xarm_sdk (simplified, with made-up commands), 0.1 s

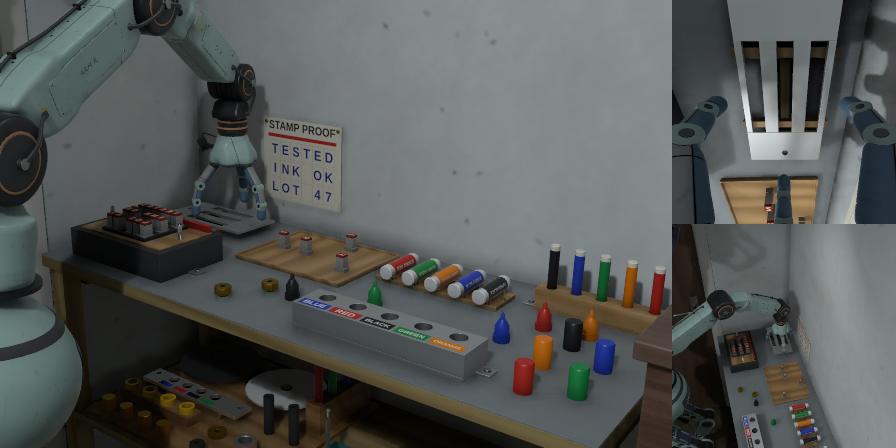R 545 267 49, 0 1 -100, 93 -37 0, 137, tips 0 -77 147, 66 38 147, -66 38 147. Base. Camera -409 -1071 517, 65 70 -29, 74 -68 1
arm.set_servo_cartesian([545.3, 267.4, 49.2, -179.8, -0.4, 68.2])
arm.set_gripper_position(818)
arm.move_thumb(0.0, -76.9, 146.7)
arm.move_index(65.9, 38.0, 146.7)
arm.move_middle(-65.9, 38.0, 146.5)
base.move(0.0, 0.0, 0.0)

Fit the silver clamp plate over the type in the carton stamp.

arm.set_servo_cartesian([545.6, 268.1, 49.3, -179.7, -0.4, 68.1])
arm.set_gripper_position(823)
arm.move_index(66.2, 38.3, 146.5)
arm.move_middle(-66.2, 38.2, 146.4)
